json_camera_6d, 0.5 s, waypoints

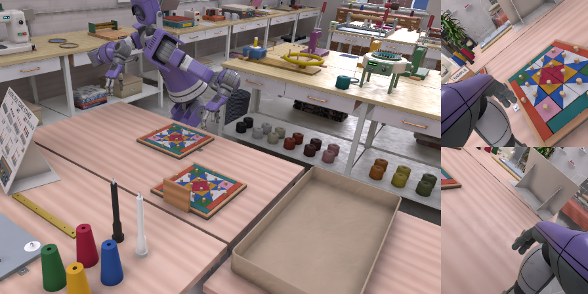R -549 -295 1906, -7 89 46, -36 41 -84, 78, tips 15 0 125, 24 93 125, 7 93 125, -10 41 65. L -44 -109 1677, -6 89 46, 64 -32 70, 78, tips 15 0 125, 23 -93 126, 6 -93 126, -10 -40 66. Base. Camera 777, 7 -88 -46
{"right": {"position": [-0.549, -0.295, 1.906], "rotation": [0.932, 0.219, -0.288, -0.355, 0.410, -0.840], "gripper": 0.078, "thumb": [0.015, 0.000, 0.125], "index": [0.024, 0.093, 0.125], "middle": [0.007, 0.093, 0.125], "ring": [-0.010, 0.041, 0.065]}, "left": {"position": [-0.044, -0.109, 1.677], "rotation": [-0.763, -0.339, 0.550, 0.643, -0.316, 0.697], "gripper": 0.078, "thumb": [0.015, 0.000, 0.125], "index": [0.023, -0.093, 0.126], "middle": [0.006, -0.093, 0.126], "ring": [-0.010, -0.040, 0.066]}, "base": [0.000, 0.000, 0.000]}

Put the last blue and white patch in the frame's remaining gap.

{"right": {"position": [-0.549, -0.295, 1.906], "rotation": [0.932, 0.219, -0.288, -0.356, 0.410, -0.840], "gripper": 0.078, "thumb": [0.015, 0.000, 0.125], "index": [0.024, 0.093, 0.125], "middle": [0.006, 0.093, 0.125], "ring": [-0.010, 0.041, 0.066]}, "left": {"position": [0.012, -0.110, 1.653], "rotation": [-0.948, -0.194, 0.252, 0.313, -0.420, 0.852], "gripper": 0.078, "thumb": [0.015, 0.000, 0.125], "index": [0.024, -0.093, 0.126], "middle": [0.006, -0.093, 0.126], "ring": [-0.010, -0.040, 0.066]}, "base": [0.000, 0.000, 0.000]}
